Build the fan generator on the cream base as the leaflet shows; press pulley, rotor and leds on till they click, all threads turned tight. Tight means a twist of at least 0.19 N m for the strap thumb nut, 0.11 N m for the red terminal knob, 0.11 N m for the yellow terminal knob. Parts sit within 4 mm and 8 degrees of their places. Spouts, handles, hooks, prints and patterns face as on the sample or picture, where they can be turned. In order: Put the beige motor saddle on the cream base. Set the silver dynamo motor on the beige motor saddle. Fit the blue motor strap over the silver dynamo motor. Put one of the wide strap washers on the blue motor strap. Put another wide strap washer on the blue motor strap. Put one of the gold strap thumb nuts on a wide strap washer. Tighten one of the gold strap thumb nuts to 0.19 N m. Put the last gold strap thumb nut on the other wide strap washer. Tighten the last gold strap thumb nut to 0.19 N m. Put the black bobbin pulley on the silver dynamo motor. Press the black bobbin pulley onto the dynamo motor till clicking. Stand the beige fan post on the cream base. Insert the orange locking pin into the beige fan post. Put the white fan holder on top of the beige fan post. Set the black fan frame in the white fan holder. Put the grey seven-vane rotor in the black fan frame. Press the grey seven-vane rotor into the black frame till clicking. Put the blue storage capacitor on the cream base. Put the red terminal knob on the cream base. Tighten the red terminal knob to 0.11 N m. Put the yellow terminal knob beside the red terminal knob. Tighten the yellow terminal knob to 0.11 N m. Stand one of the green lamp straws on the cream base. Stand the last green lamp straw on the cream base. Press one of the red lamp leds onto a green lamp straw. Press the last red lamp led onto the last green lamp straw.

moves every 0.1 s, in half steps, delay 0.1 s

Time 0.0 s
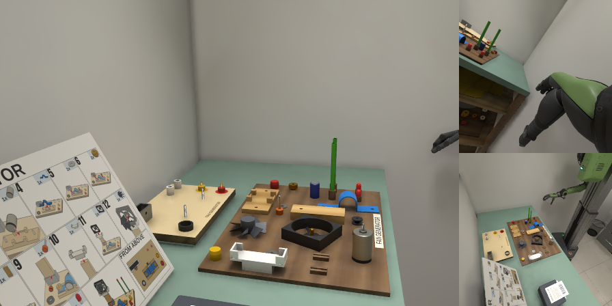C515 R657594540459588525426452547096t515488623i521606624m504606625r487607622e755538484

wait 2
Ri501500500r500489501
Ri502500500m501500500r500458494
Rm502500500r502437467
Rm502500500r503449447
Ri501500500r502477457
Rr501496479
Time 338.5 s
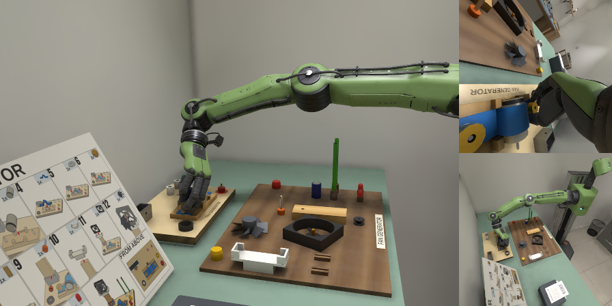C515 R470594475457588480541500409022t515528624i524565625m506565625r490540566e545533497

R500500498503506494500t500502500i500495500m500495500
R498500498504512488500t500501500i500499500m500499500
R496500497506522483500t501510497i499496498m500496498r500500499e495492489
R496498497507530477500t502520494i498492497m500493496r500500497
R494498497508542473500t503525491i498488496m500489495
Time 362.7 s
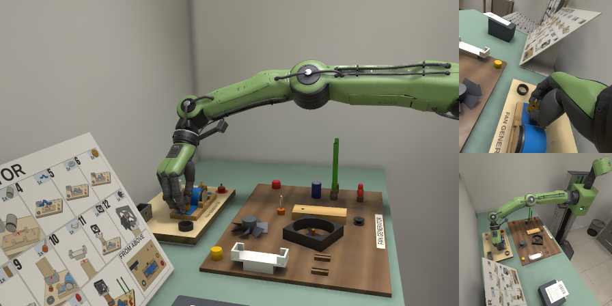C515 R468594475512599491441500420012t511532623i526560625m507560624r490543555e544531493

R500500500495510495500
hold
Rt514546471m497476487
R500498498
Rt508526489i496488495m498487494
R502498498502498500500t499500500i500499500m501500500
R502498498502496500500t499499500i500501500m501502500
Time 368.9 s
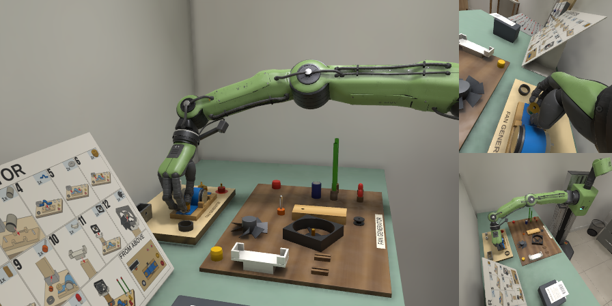C515 R469594475506600497454500411028t511524623i526567625m506567624r490542557e544530492

R504498499508466517500t504497502i498505501r500500507
R504498499507458521500t503500501m501502501r500499506
R506500499507452525500r500499505
R504500499505454525500
R506500501501462520500
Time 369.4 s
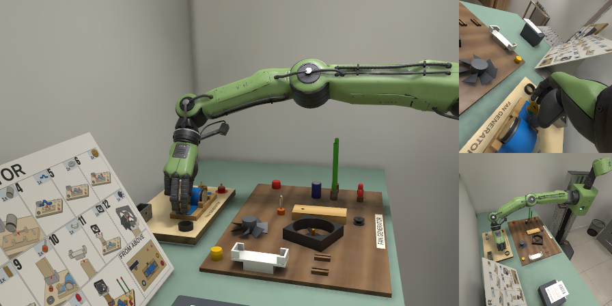C515 R469594475488599502487500401032t514523624i524570626m507571625r490541565e544530492

R504500501500472514500
R504500501500478512500t501505500i500495500m500495500
Ri500494500
Rt500505500i500493500m500494500
Rt500504500i500493500m500494500
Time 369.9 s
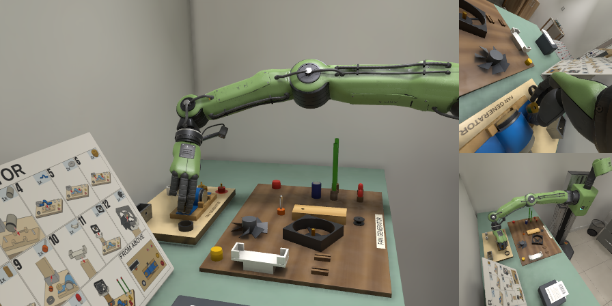C515 R469594475479598499504500400023t515527624i524565626m507566626r490541565e544530492

Rt500499500i500494500m500494500
Rt500499500i500498500m500494500
R500500500500502500500t501510498i499493498m500495498
R500500500t503532488i497484494m499487493r500500498
Rt506548475i495476489m498479488r500500497
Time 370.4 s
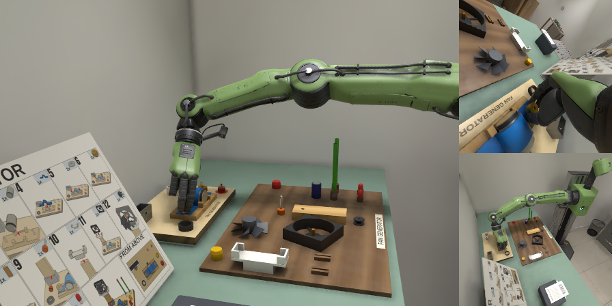C515 R469594475480598499503500400017t515529624i524560626m507560625r490541565e544530492

Rt508551469i495473486m498477486
Rt508545475i493475488m498478488r500500497
Rt510544476i490478490r500500497
R500498500501508496500t511543477i494476489
R498498498501516492500t511537482i494479491m500482491r500501497
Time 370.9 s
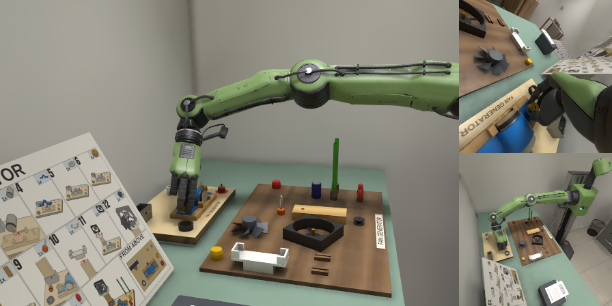C515 R469594475481598499501499400012t511531624i528558625m505560625r490541560e544530492

R498498498501520490500t511540480i492480491m500481490
R498498500499520490500t513544475i494475488m499479488r500501497
R498498500499520490500t514548471i496472486m498476486
R498498500499520490500t515550469i494472486m497475485r500501498
R498498500499520492500
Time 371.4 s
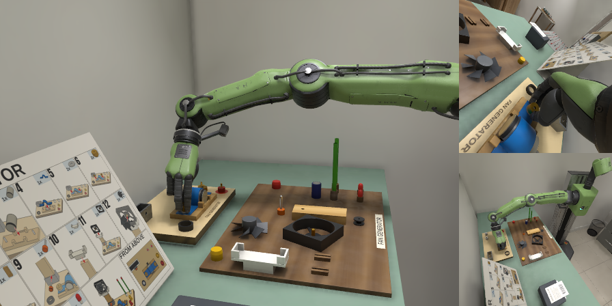C515 R469594475491600501484500401013t509531623i524558625m506560625r490542557e544530492

R498498500499520492500t517549469r500501499
R498498500499520490500
R500498498497520490500t518548469i492471485m499478487
R500498498497520492500
R500498498497518492500
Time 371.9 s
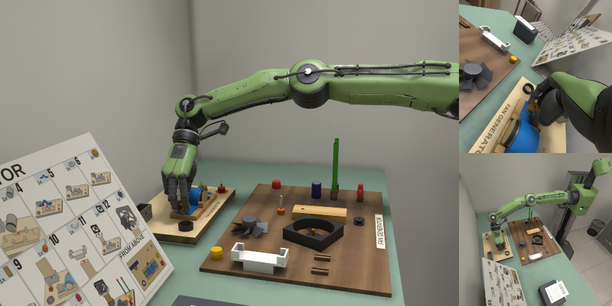C515 R469594475499600500467500406010t508533623i526559626m506558624r490543556e544530492

R500498498499512494500i492470483
hold
Rt521547469
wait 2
R500498500499508496500t522548469i492469483
R500498500497518492500
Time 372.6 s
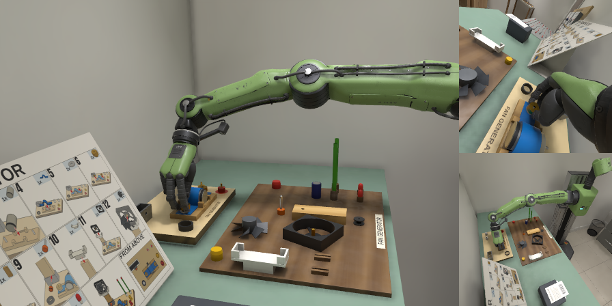C515 R469594475502600499462500408010t508533623i526559626m506558624r490543556e544530492

R500498500495522489500
R500498500495520489500t522548468i492468482
R500498500497514494500
R502498498
Ri492467480
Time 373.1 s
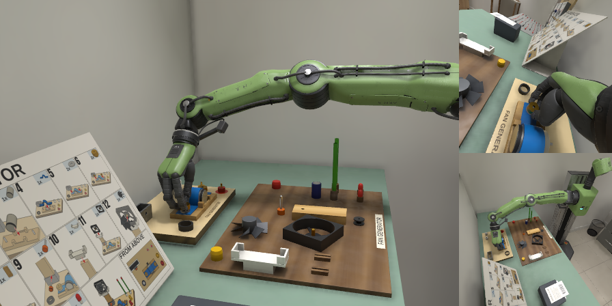C515 R469594475509600495449500414010t509534623i526559626m506558624r490543556e544530492

hold
R502498498500502498500
R502498498497510495500
R500498498493518491500
R500498498493522489500
R500498500493520489500
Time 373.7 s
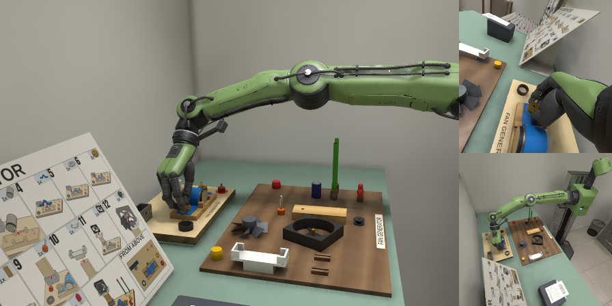C515 R469594475513599491441500419010t508533623i526559626m506557624r490543556e544531493

R502498498495514493500
R502498498
hold
hold
R502498500495514493500
R500498502490522488500
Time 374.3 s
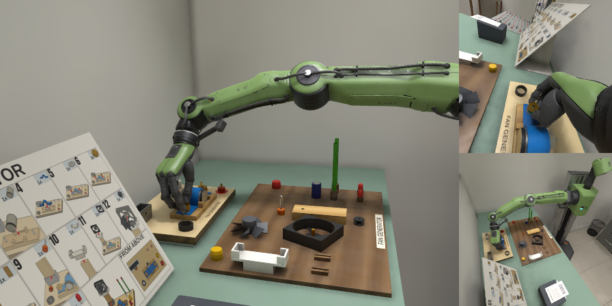C515 R468594475515598488436500423010t508534623i526559626m506557624r490543556e544531494

R500498502491518491500
hold
hold
R502498498500498500500t518539480i493473487m499484492
R504498499502496502500t507514496i497490497m500494498
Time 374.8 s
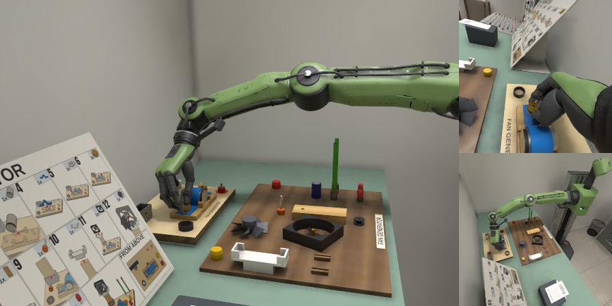C515 R468594476518597482429500429009t508534622i526560626m506557624r490543556e544532494

R503500496502496502500t500499500i500501500m501501500
R503500496502496502500t501497500i500502499m503503500
R503498496503490505500t501497500i500503500m501503500
R503498494507482509500t501496500i500503500m501504500
R505498495510474514500t505490501i499510499m501512501r500498504
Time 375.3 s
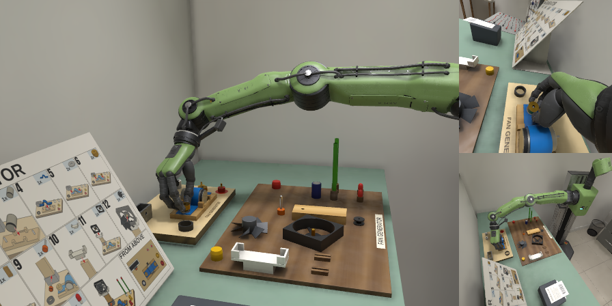C515 R469594475515598487436500423017t507530622i526564626m505561624r490543556e544531494

R505498495512466516500t507490502i498508499m501514501r500499505
R505498497513458522500t507493501i498505499m501510501r500500506
R505500497513448526500t503499501m500501501r500499506
R506500497512444528500t501502500i499499500m500497500
R506500499508446527500r500498504
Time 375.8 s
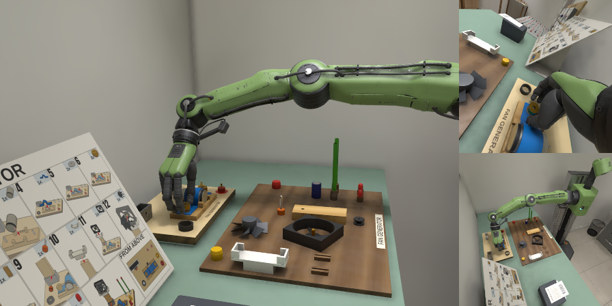C515 R469594475500600500466500406035t515522624i524571625m506573625r490541563e544530492

R506500499505454523500t500501500
R506500501501464518500
R504500501502472514500
R502500500500478512500t500503500i500496500m500496500
Rt500504500i500495500
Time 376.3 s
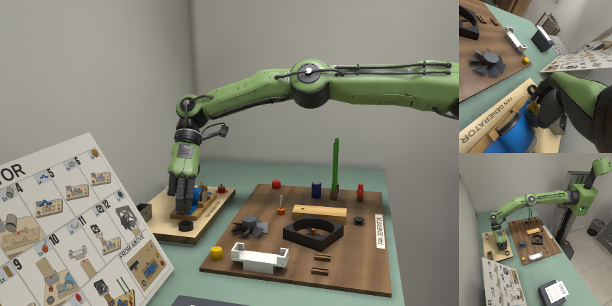C515 R469594475482598500500500400032t515523624i524570625m506571625r490540566e544530492

Rt500504500i500495500m500496500
Rt500504500i500495500m500495500
Rt500503500i500495500
Rt500504500i500495500m500495500
Rt500499500i500499500m500495500
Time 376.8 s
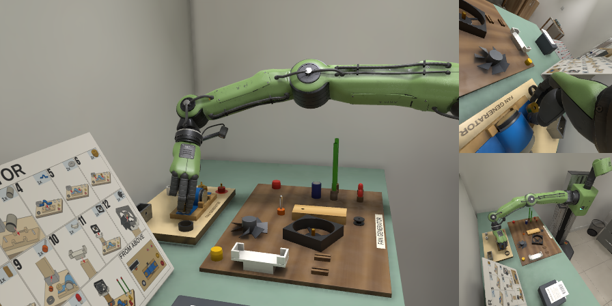C515 R469594475480598499503500400020t515528624i524563626m506563625r490540566e544530492

Rm500495500
Rt501511497i499493498m500496498r500500499
Rt503530489i497484494m499488493r500500497
Rt505539483i497479492m499483491
Rr500500497
Rt505537482i496479491m499483491r500500497
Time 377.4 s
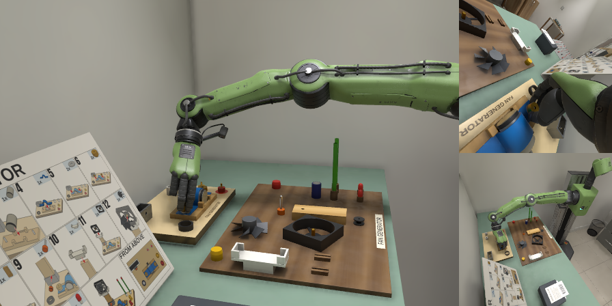C515 R469594475480598499503500400014t515531624i525560625m506560625r490540563e544530492

Rt505538482m499482491
Rt505539480m500482490r500500497
Rt507543477i496476489m502480489r500501497
R496496497500502500500t509546472i496474487m501478487
R498498500t509548470i496473486m500477486r500501497
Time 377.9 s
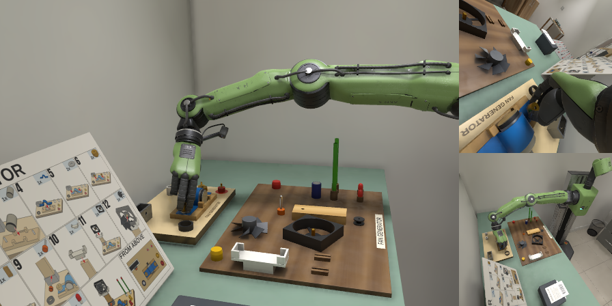C515 R469594475480598499503500400013t514531624i524560625m505559624r490541559e544530492

Ri495474487r500501498
R500498498500504498500t508547471i494473487
R498498498501512494500
R498498498499516490500r500501499
R498496498499518490500
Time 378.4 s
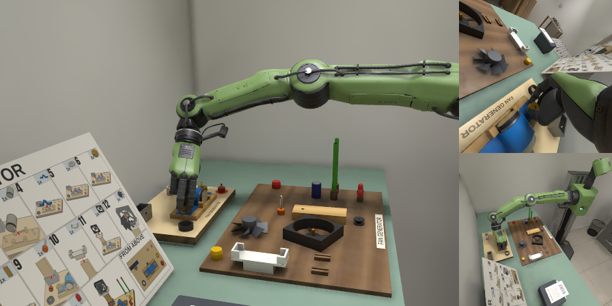C515 R469594475484599500496500400012t513532624i526559625m505560624r490542556e544530492

R498496498499520490500
R498498498499520490500
R498498498499520490500
R496496497499520492500t512548470i493476487r500501500
R496496499499520492500
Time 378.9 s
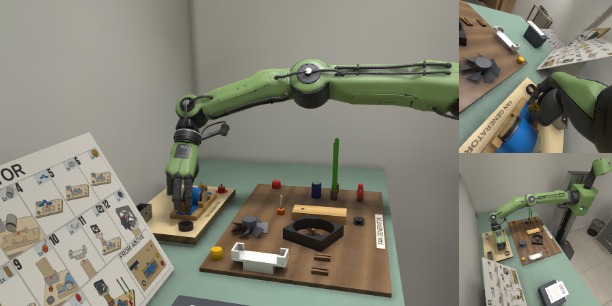C515 R470594475493600501480500402012t510532623i526557625m505560624r490543556e544530492

R496498499497520492500
R496498499497520492500
R496496499497520490500t516547470i493476487
R496498499499516492500
R496498499
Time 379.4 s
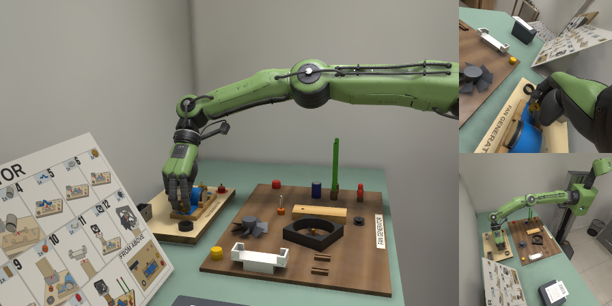C515 R470594475501600499465500406011t508533623i526557625m505561625r490544556e544530492

R496496499500504500500
Rt518547470i493475487m499474486
hold
R496498499499510496500t519547470i493475486
R496498501495524489500
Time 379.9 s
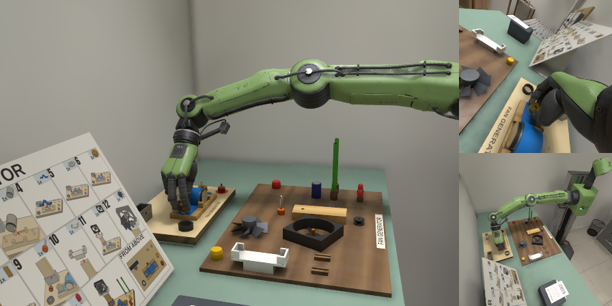C515 R470594475503600498461500408012t508532623i525558625m506561625r490544556e544530492

R496498501494526487500t520548469i494473485
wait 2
Rt522548469
hold
R500498500502500500500t513528489i497485494m498486494
R500498500502496502500t499500500i500499500m500499500
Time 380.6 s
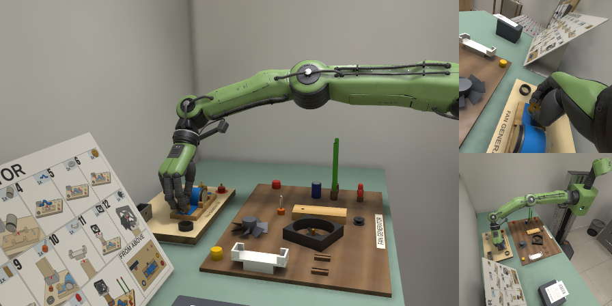C515 R469594475508600496452500412013t508532623i524559625m506561625r490544556e544530492

R500498500501496504500t500499500i500501500m500501500
R500500500502496502500t500498500i500503500m501503500
R500500500503494505500t501498499i499504499m500503499
R500498500505486509500t503493500i500508500m500508500r500499502
R500498498507478511500t505492501i499510500m500508500r500499505
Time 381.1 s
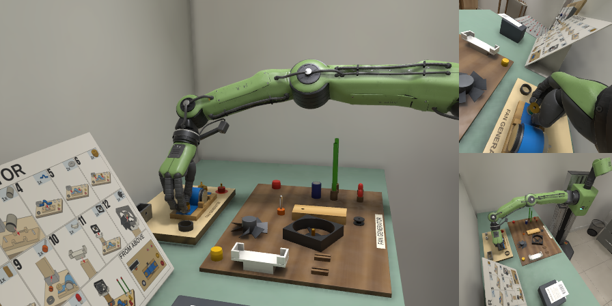C515 R469594475504600498458500409022t508527623i524564625m507566625r490543556e544530492

R502498498506472513500t506495501i500507500m499504500r500499505
R504500499504468517500i500502500m499501500r500499505
R504500501503462519500t503501500r500499505
R506500501503462519500r500499504
R504500499504466517500r500499503
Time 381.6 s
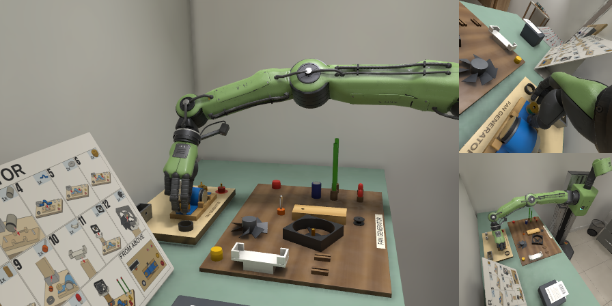C515 R469594475489599501487500401032t514523624i524570625m506571625r490541564e544530492

R504500499502472514500
R502500500500478512500r500499501
R502500500499486508500t501503500i500495500m500496500
hold
R500498500500500500500t500503501i500495500m500496501
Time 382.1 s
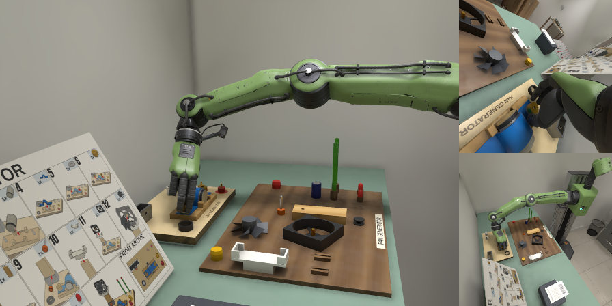C515 R469594475479598499503500400027t515525624i524566625m506568625r490540566e544530492

R500498500t500503501i500495500m500496501
Rt500503500i500495500m500495500
Rt500505500i500494500m500494500
Rt500505500i499500500m500494500
Rt500501500m500494500
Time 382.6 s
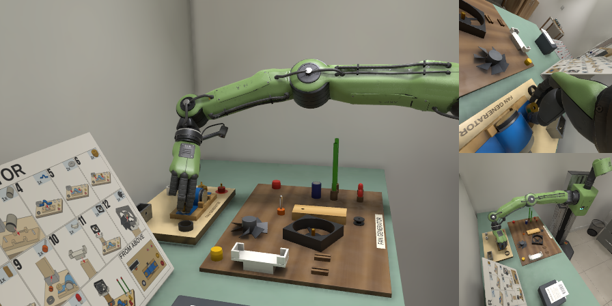C515 R469594475480598499503500400018t515528625i524562626m506561626r490540566e544530492

Rt501511497i498492498m500495498
Rt503529488i497481493m499487492r500500497
Rt505539481i497477491m499482489
Rr500500497
R500498500500502500500i496478491m499483491r500500497
R500498498501508496500t505539481i494478491m498481490
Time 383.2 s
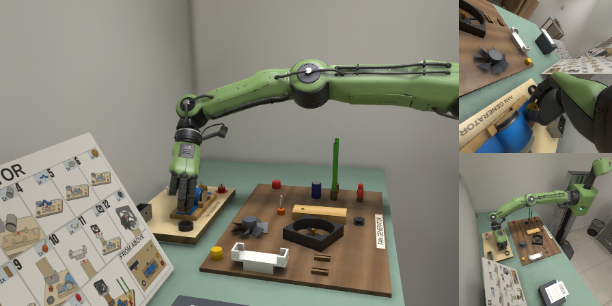C515 R469594475480598499503500400013t515531624i527560625m507559625r490540563e544530492

R500498498499514492500t506543476i492476489m498479488r500500497
R499498496499518490500t505537482i492482492m500481490r500501497
R500500498499520490500t506539480i491483492
R498498498499520490500t509543476i492480490m500479488r500501497
R494498497499520490500t512546472i493476488m505478487
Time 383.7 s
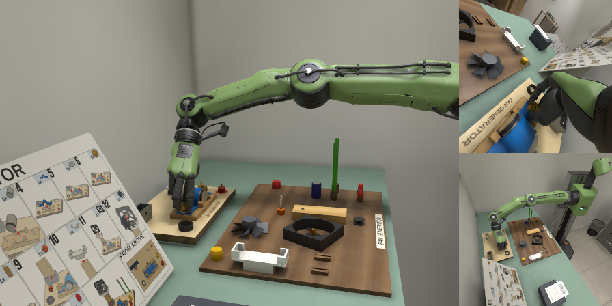C515 R470594475488599501489500401010t511532623i526558625m500558624r490541558e544530492

R494498497499520490500t512548470i493474487m504476486r500501498
R494498497499520492500t513548470m501475485
R496498497499520492500r500502499
R494500499497520492500
R494500499497520492500
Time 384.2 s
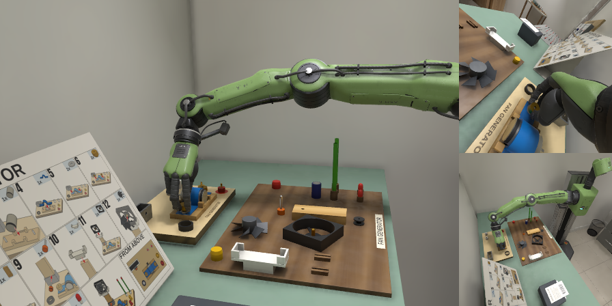C515 R470594475498600500471500404011t509532623i525557625m504560625r490543556e544530492

R494498499497520492500t516548469m500474484
R494498499499514494500
Rt519548470m500473484
hold
hold
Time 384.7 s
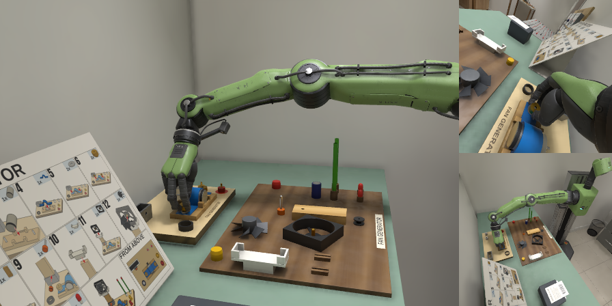C515 R470594475502600499463500407011t507533623i525557625m505561625r490544556e544530492

R494498499499516494500t520548469i493475486
R494498499496526487500
R494498499495522489500
R496498499t522548468i492475485m499472483
hold
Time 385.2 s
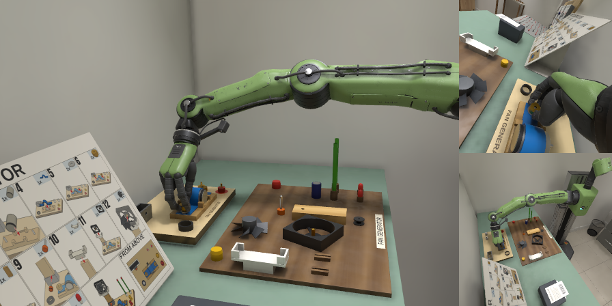C515 R470594475508600496453500412010t506534623i526555625m506562625r490544556e544530492

hold
R498498498503492505500t514527489i495487494m499484493
R498498498505480511500t500499500i500501500m500500501
R498500498506476513500t500498500i500502500m500501500
R500500498506476513500t500498500i500503500m501503500
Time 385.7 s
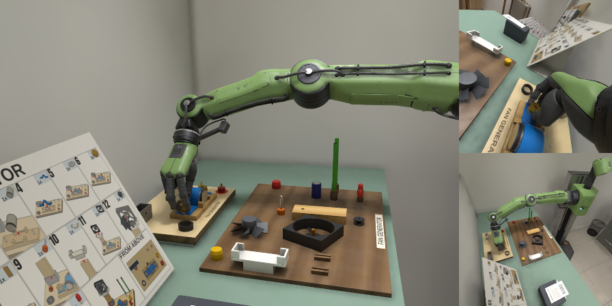C515 R470594475502600499463500407014t506531623i527557625m505563626r490544556e544530492

R500500498503484508500t500498500i500503500m500504500
Rt503493500i501510500m500509500r500499503
Rt506490501i499514500m500508500r500497506
Rt507493501i498511500m501504500r500497506
R500498500t505497501i497505500r500498506
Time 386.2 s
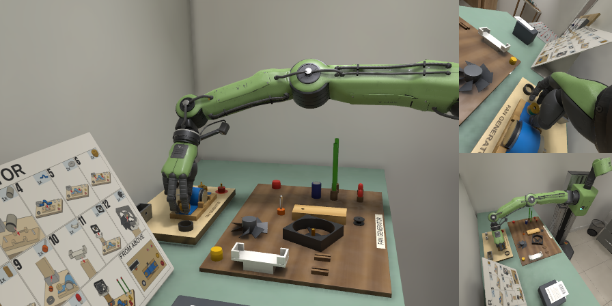C515 R469594475498600500470500405036t513521624i526572625m506572625r490540562e544530492

Rt503501500i498500500r500500505
Rt502501500
R500494500i499499500r500500502
R500484500e500484500
R502474500e500472500
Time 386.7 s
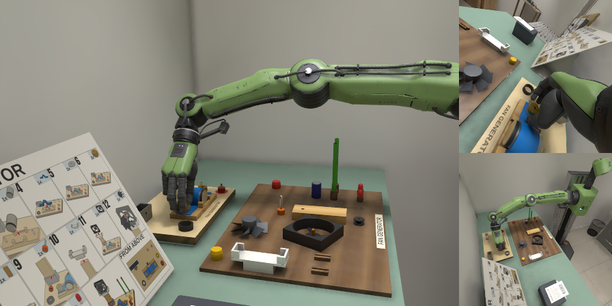C515 R469592475498600500469500405034t515522624i524571625m506571625r490540566e543529491

R502464500e500460500
R502458500e500458500
R500448500e498454498
R500442498e499452496
R502448498e498452498
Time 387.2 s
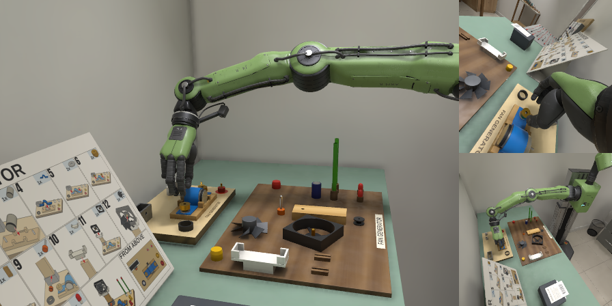C515 R469579475499600500470500405034t515522624i524571625m506571625r490540566e543518491

R502452500e500454498
R502454500e500456500
R502454500e500454500
R502454500e500454500
R502450500e500452498
